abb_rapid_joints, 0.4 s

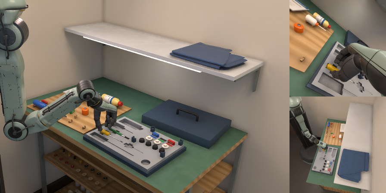R joints -2 -7 134 24 -97 -33, 440 108 865, 1 0 -100, 72 69 1, 28, tips 19 32 148, 31 80 150, 9 79 150, -14 49 76. Torso joints 611. Base. Camera 467 -1253 1625, 11 91 -40, 99 -9 6
MoveAbsJ [-1.8,-6.9,134.4,24.0,-97.2,-32.6], vmax, fine, tool0;
g_MoveTo 28.0;
Set_thumb [19.5,32.2,148.3];
Set_index [30.5,79.5,149.8];
Set_middle [8.5,79.2,149.5];
Set_ring [-13.5,48.5,75.5];
Set_torso [610.6];
Set_base [0.0,0.0,0.0];

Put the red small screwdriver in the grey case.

MoveAbsJ [-14.2,-7.5,142.1,17.8,-101.5,-21.8], vmax, fine, tool0;
g_MoveTo 27.8;
Set_thumb [19.3,32.8,149.1];
Set_index [30.5,79.9,150.1];
Set_middle [8.3,79.8,149.5];
Set_ring [-13.6,48.4,79.5];
Set_base [0.0,-0.1,0.0];
